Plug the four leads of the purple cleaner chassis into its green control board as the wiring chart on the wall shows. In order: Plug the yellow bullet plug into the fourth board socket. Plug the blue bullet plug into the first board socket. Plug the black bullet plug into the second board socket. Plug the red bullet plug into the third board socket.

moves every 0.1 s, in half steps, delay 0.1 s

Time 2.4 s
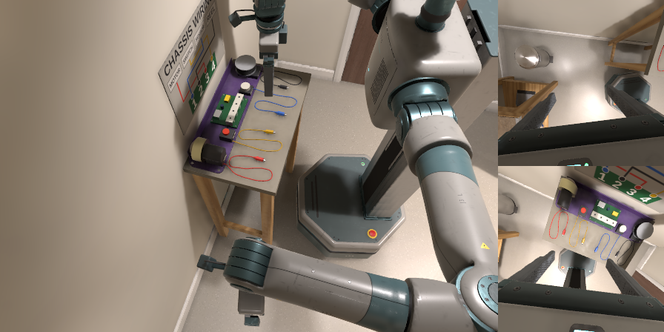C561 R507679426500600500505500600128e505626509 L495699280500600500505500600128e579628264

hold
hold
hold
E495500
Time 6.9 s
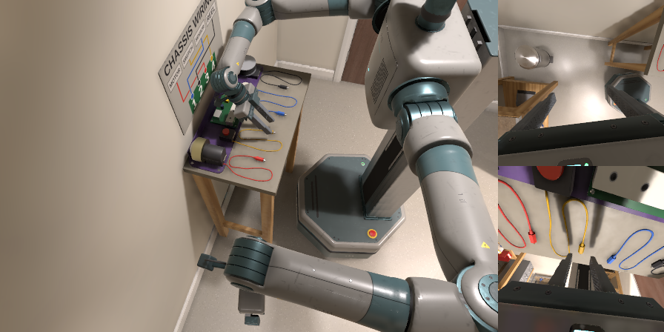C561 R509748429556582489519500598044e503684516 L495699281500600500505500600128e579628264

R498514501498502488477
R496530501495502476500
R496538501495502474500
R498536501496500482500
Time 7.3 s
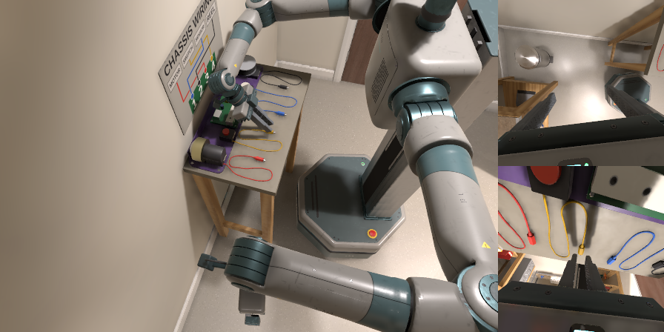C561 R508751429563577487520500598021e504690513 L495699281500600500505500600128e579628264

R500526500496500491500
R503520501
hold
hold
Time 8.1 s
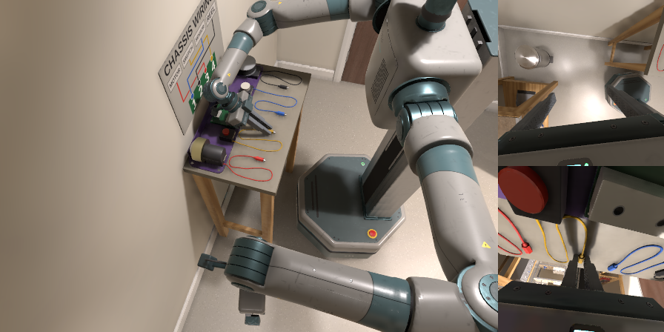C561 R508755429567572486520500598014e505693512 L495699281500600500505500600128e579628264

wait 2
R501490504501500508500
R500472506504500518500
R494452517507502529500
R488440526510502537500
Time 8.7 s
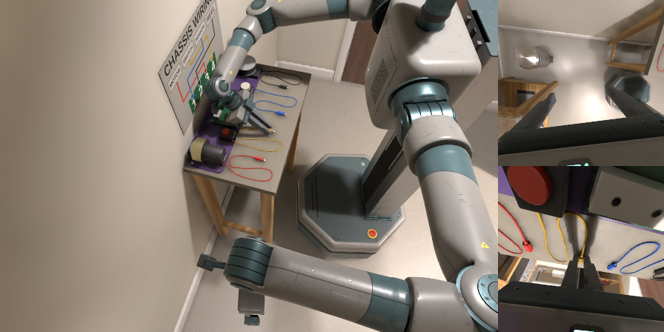C561 R507752430561578488520499598014e504688514 L495699281500600500505500600128e579628264

R482440537509502541500e495418544
R476444543510502543500
R470450552512502543500
R465454556512502544500
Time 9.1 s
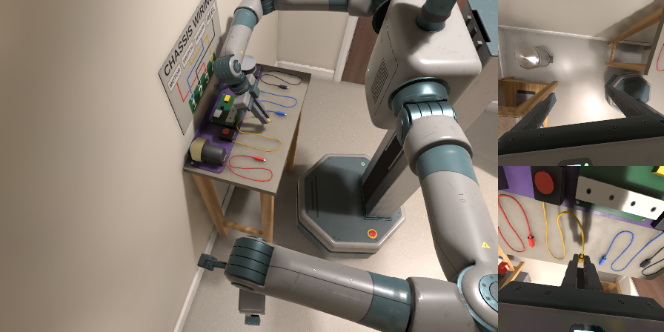C561 R503742437539592492522499598014e504674523 L495699281500600500505500600128e579628264

R462458559512502544500
R461464560512502544500
R459470560512502543500
R459474560512502543500
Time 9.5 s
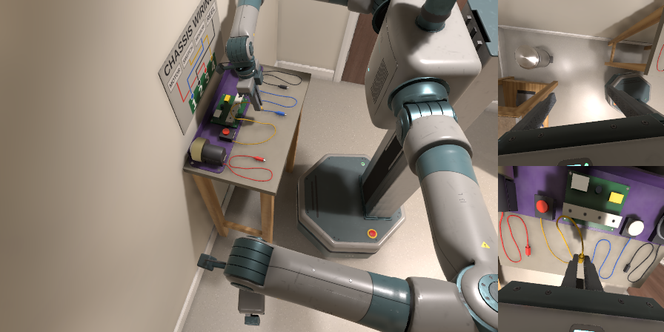C561 R496736447513599499524498597014e506664531 L495699281500600500505500600128e579628264

R458480559511502545500
R459484556511502545500
R460488552511502545500
R462492546512502544500
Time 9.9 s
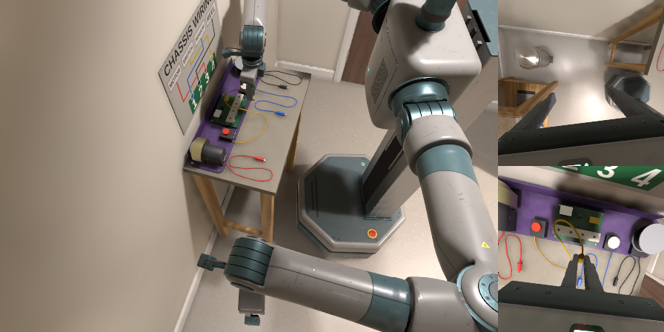C561 R489733457486599506526498597014e510659537 L495699281500600500505500600128e579628264

R464496541512502544500
R468500535512502544500
R472504532511504545500
R476510526511504545500
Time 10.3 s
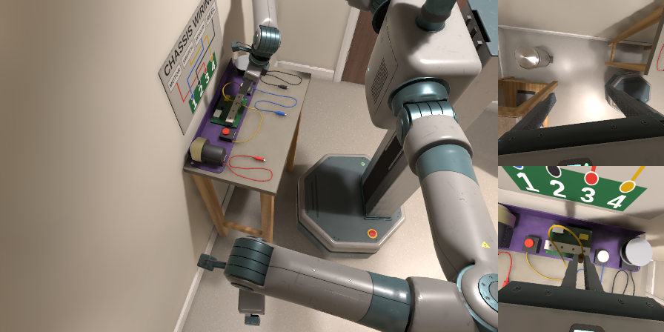C561 R482733463461591513527498596014e511659539 L495699281500600500505500600128e579628264

R482516520511502545500
R486518514512502544500
R493520509511502541500e481536462
R496518506509502535500e479520456
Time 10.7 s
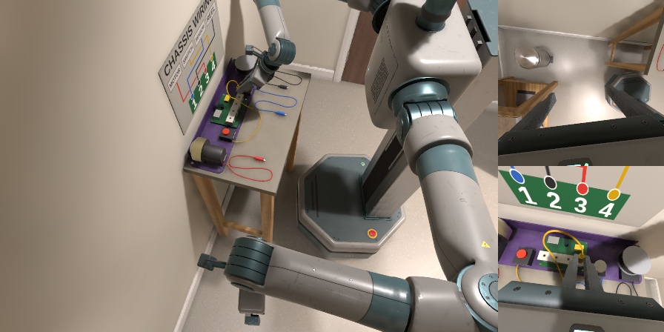C561 R479737466439577519529499596014e508665535 L495699281500600500505500600128e579628264

R500516504506502528500e481510462
R503512501505500519500e483500466
R503512501e488494473
R501510504501500504500e492486484
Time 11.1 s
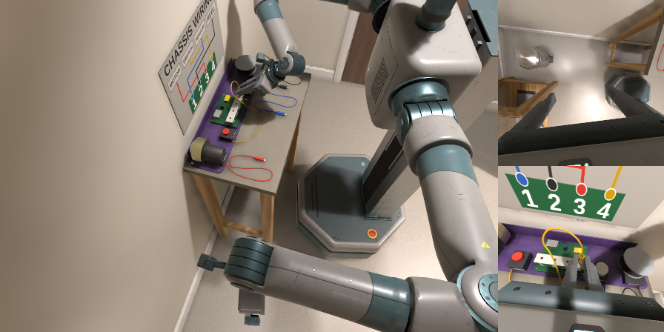C561 R479739466429567522530500596014e506666528 L495699281500600500505500600128e579628264

R501506504e496488489
hold
hold
hold
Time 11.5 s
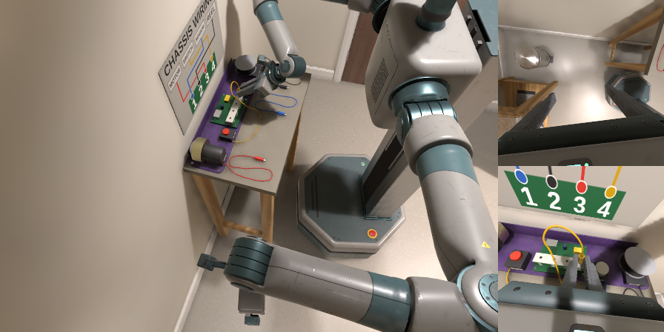C561 R479740466429567522530500595014e505665527 L495699281500600500505500600128e579628264

R503500501
R504502500
R507506502
R507510502
R505512502
R503514501
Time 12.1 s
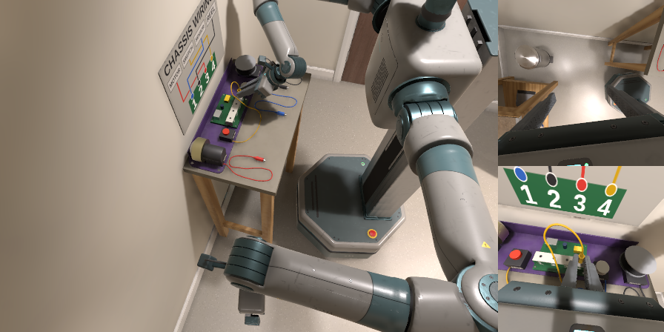C561 R480742466429567522530500595014e505666527 L495699281500600500505500600128e579628264

R503516501
R503522501
R501526502
R501500502499500498500
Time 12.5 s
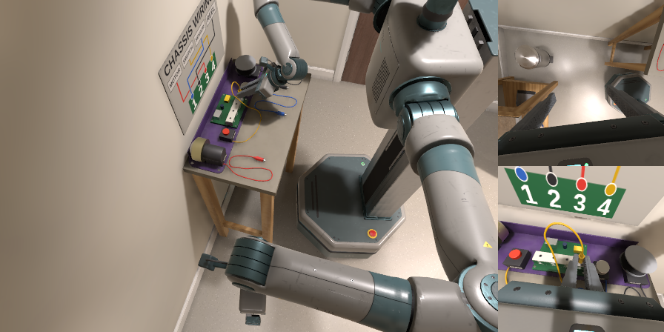C561 R480742466428565523530500595014e505667526 L495699281500600500505500600128e578628264

R501500502498500494500
hold
hold
hold
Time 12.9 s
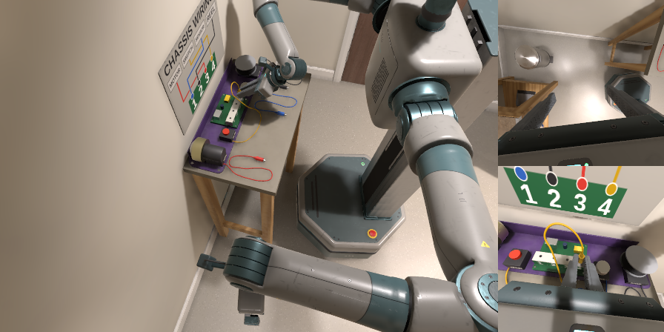C561 R479742466429567523530500595014e505666527 L495699281500600500505500600128e579628264

hold
R504496500499500498500
R504496500
hold
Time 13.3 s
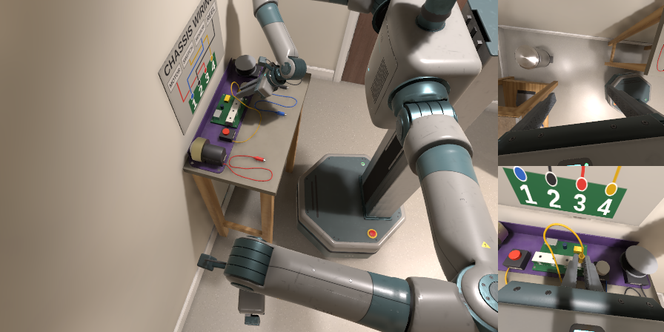C561 R479742466429567523530500595014e505666527 L495699281500600500505500600128e579628264

hold
R505496502
hold
hold
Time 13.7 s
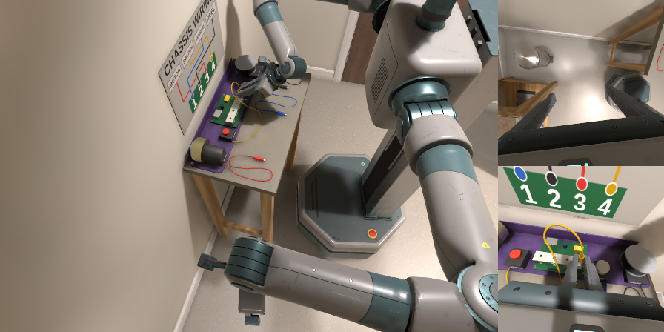C561 R480741466429567522530500595014e505666527 L495699281500600500505500600128e579628264

R501496502504500509500
R503494501505500519500e485502461
R503494501507500523500
R503496501505500519500e483494455
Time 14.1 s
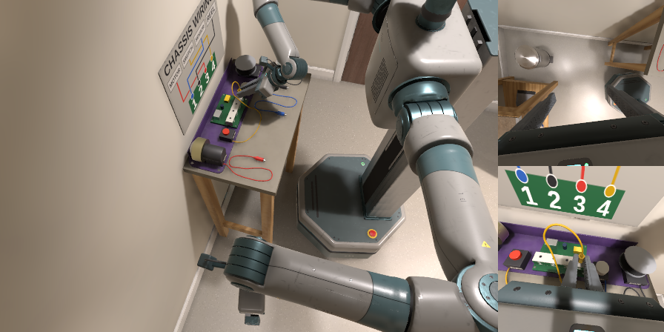C561 R480741466425562523530500595014e503666523 L495699281500600500505500600128e579628264

R501498502
hold
hold
hold
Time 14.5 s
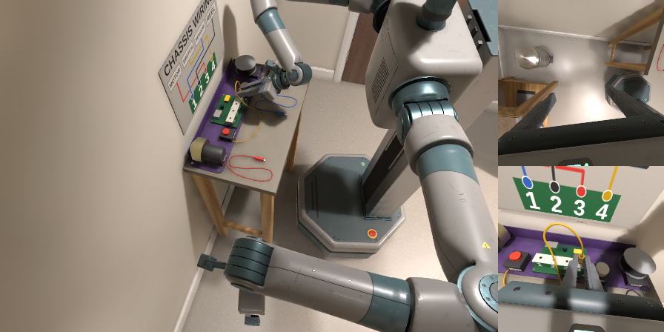C561 R479741466422557525530500595014e502665520 L495699281500600500505500600128e579628264

hold
hold
R503502501501500502500
R503508501
R503512501
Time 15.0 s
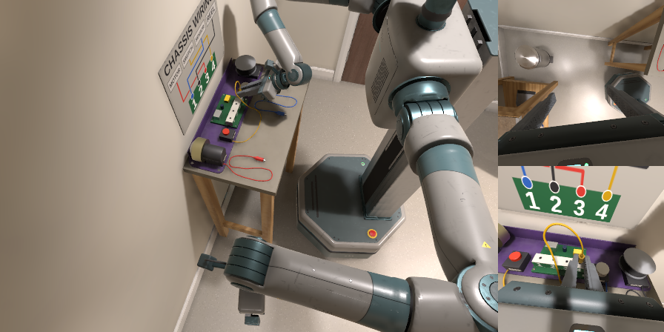C561 R479741466421557525530500595014e502666519 L495699281500600500505500600128e579628264

R503514501
R501498502
R501496504
hold
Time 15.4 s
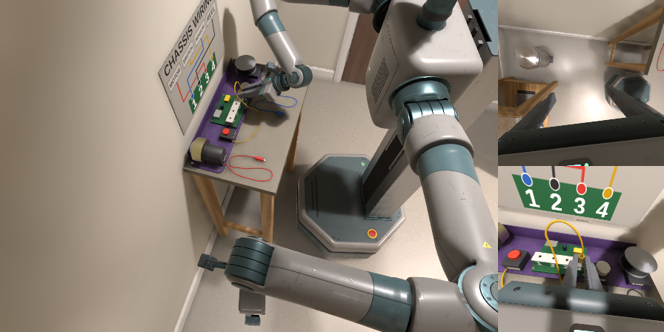C561 R480742466421556525530500595014e502666519 L495699281500600500505500600128e579628264

hold
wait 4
R501498504
hold
hold
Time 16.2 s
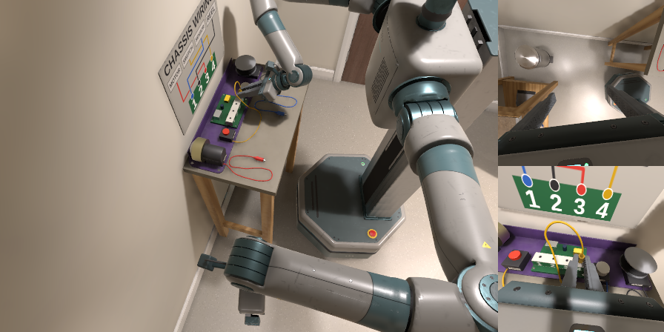C561 R480742466421556525530500595014e502666519 L495699281500600500505500600128e579628264

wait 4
R502498499
hold
hold
hold
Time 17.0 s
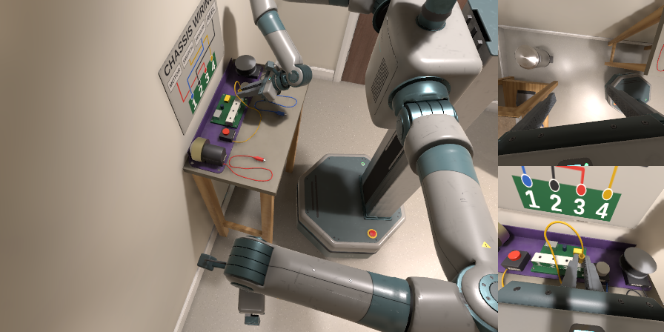C561 R479742466421556525530500595014e502666519 L495699281500600500505500600128e579628264

R501496504498500488500
R501492504493500475500
R501490504489500466500
R503492501488500464500
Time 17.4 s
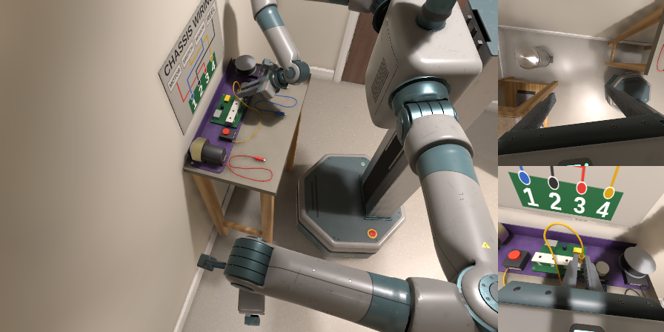C561 R479741466428566523530499595014e503661524 L495699281500600500505500600128e579628264

R504496500491500471500
R504498500492500479500
R504498500495500487500
hold
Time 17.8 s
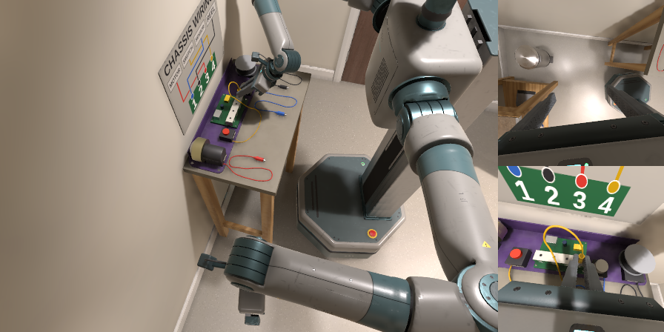C561 R480740466439576520530499595014e506656530 L495699281500600500505500600128e579628264

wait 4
R501500504
hold
hold
hold
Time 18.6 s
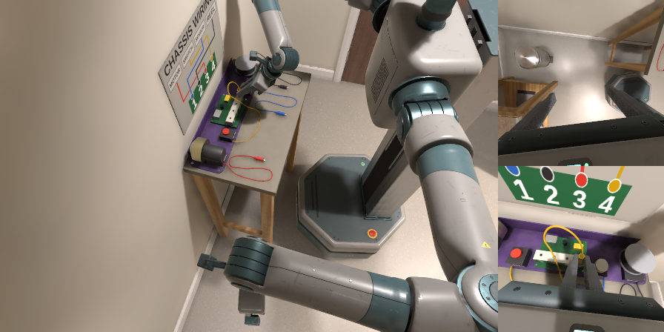C561 R480741466440577520530499595014e506656530 L495699281500600500505500600128e579628264

hold
R501502502499498503500
R501508502
R501512502
R503512501
R503498501
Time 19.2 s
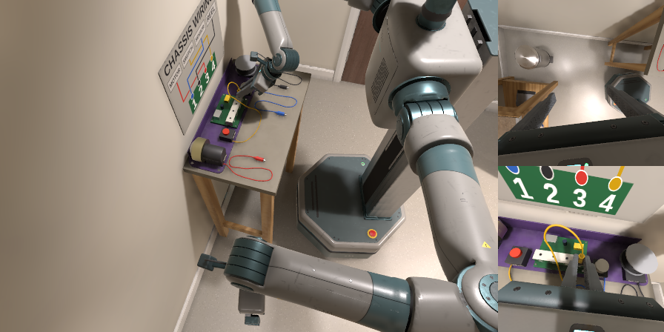C561 R480742466438576519529500596014e506657530 L495699281500600500505500600128e579628264

hold
hold
hold
hold
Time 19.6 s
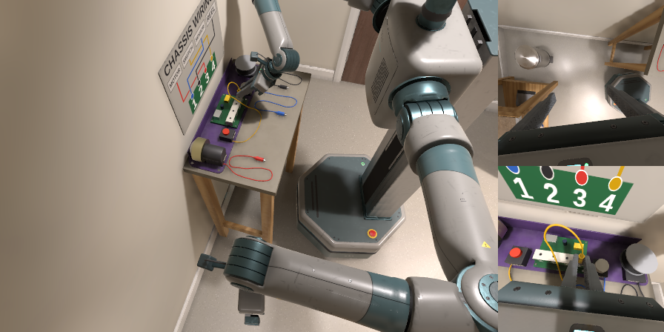C561 R480742466439577519529500596014e506657531 L495699281500600500505500600128e579628264

hold
hold
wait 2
R503496501502500512500
R504494500507502525500
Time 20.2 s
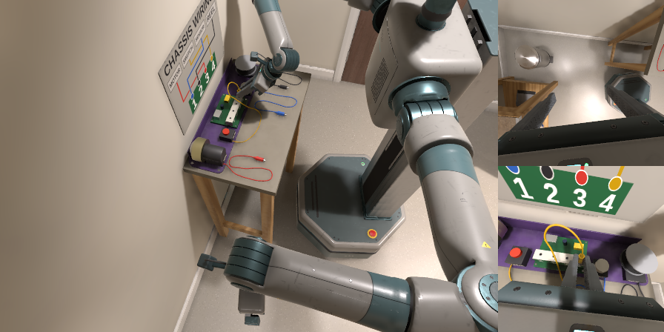C561 R480741466438576519529500596014e506657530 L495699281500600500505500600128e579628264

R504492500512502536500
R504494500512502538500
R502496499513500540500e474534424
R500498500512500538500e473520416
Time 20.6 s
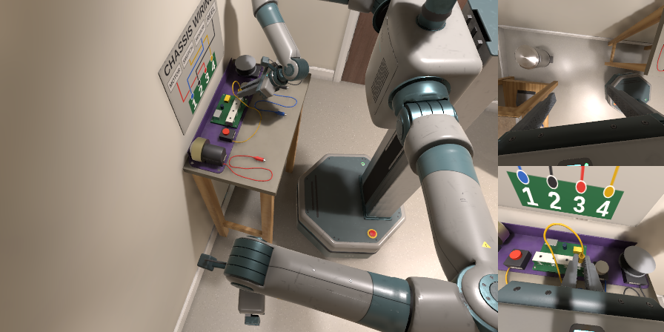C561 R480741466423559524530500595014e502664520 L495699281500600500505500600128e579628264

R498498501510500533500e477510421
R499498503507502523500e483502438
hold
hold
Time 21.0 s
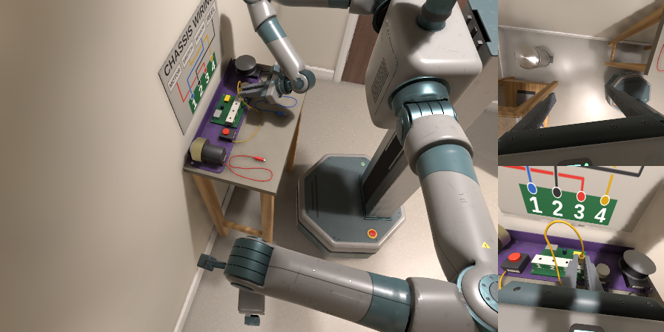C561 R479741466415545527530500595014e499665509 L495699281500600500505500600128e579628264

hold
hold
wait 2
R503502501501498502500
R503506501
